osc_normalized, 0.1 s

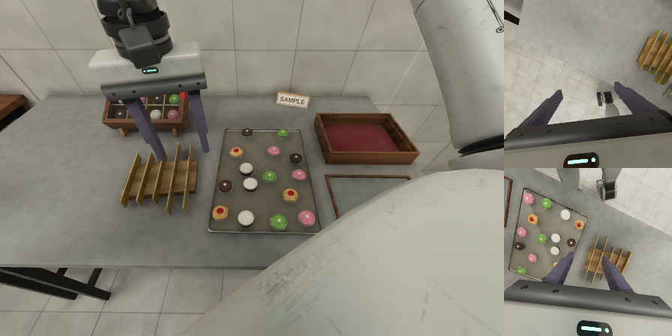R 435 -86 150, -1 -1 -100, 33 94 -1, 70. L 484 290 202, 0 0 -100, 0 -100 0, 128. Head -33 49. Camera 135 -43 411, 55 -36 -76, -55 -84 0

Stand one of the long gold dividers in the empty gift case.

[0.086, -0.005, -0.100, 0.000, -0.001, -0.054, 0.36, 0.000, 0.000, 0.000, 0.000, 0.000, 0.000, -1.00, 0.000, 0.000]
